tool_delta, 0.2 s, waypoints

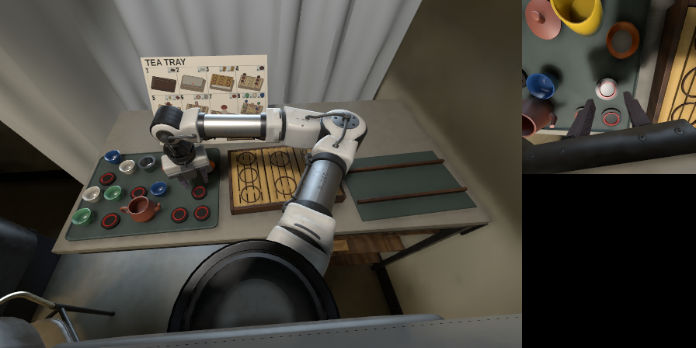R -199 531 348, 0 100 1, 93 0 37, 49. Base. Camera 605, 0 82 58, 100 0 0

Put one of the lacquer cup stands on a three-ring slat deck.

R499498510 B500500500
